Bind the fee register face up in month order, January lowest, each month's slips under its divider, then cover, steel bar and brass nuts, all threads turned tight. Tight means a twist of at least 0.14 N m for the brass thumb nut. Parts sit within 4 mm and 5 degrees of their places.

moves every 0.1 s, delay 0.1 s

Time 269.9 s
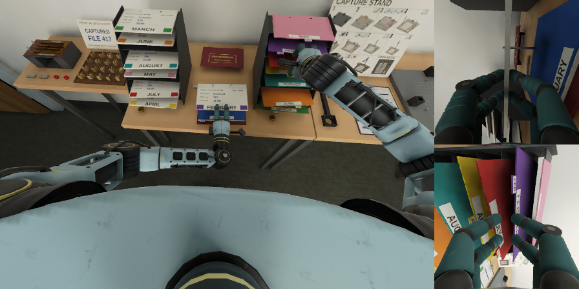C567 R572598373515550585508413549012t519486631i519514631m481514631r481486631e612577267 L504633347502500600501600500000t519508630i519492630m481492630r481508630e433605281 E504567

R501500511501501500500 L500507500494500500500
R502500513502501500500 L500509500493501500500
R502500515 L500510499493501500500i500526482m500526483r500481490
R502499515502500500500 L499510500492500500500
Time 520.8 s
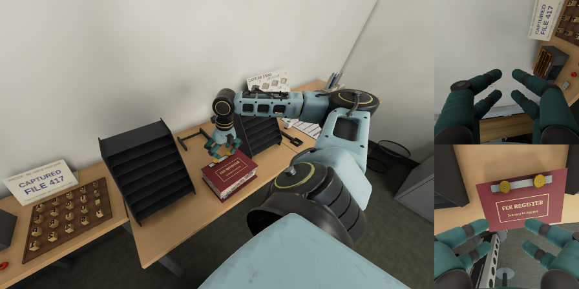C543 R506613356500600500588500548044t519470614i519530614m481530614r481470614e578551331 L356579255426517565513598489013t519515631i519485631m481485631r481515631e405560144 E451543

done
